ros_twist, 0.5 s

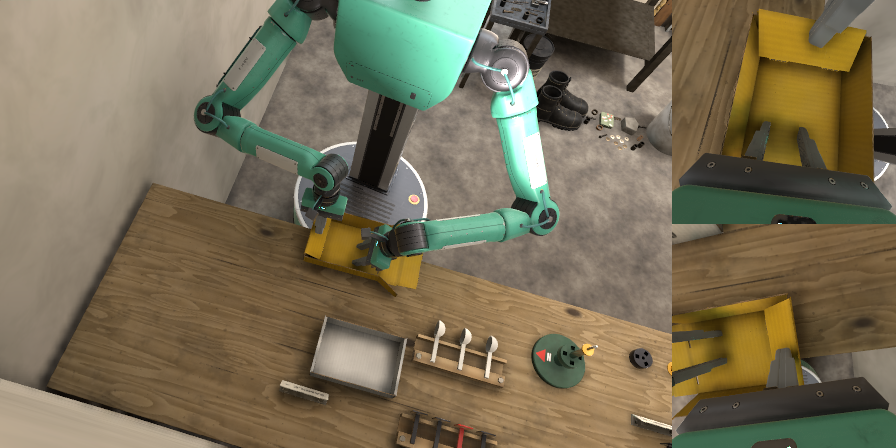R 490 -24 881, 27 6 -96, 16 -99 -1, 0. L 496 102 837, 7 -51 -86, -99 -13 -1, 40. Base. Camera 1045 135 2097, -43 -9 -90, -39 92 9

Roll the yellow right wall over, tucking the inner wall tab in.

right_twist: {linear: {x: 0.000, y: 0.000, z: 0.000}, angular: {x: 0.00, y: 0.00, z: 0.00}}
right_gripper: {position: 0.000}
left_twist: {linear: {x: 0.000, y: 0.000, z: 0.000}, angular: {x: 0.00, y: 0.00, z: 0.00}}
left_gripper: {position: 0.040}
cmd_vel: {linear: {x: 0.000, y: 0.000}, angular: {z: 0.000}}
